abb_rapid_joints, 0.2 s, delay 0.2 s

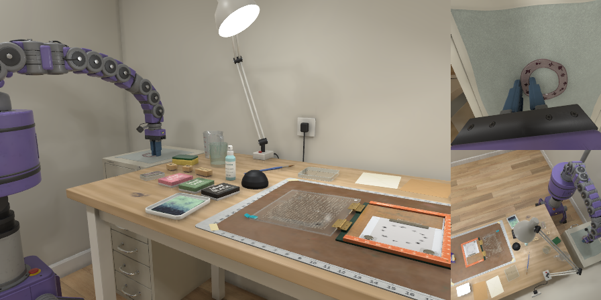R joints 15 30 -9 7 0 21 -9, 707 -23 -7, 0 0 -100, -21 98 0, 18. Torso joints 105. Base. Camera -244 -1338 311, 73 65 -19, 66 -75 -2
MoveAbsJ [15.2,29.7,-9.3,7.0,0.3,20.9,-8.8], vmax, fine, tool0;
g_MoveTo 17.7;
Set_torso [105.2];
Set_base [0.0,0.0,0.0];

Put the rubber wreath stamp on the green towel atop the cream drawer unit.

MoveAbsJ [15.3,29.9,-9.2,6.9,0.5,20.8,-9.1], vmax, fine, tool0;
g_MoveTo 29.3;
Set_base [-0.2,0.0,0.0];
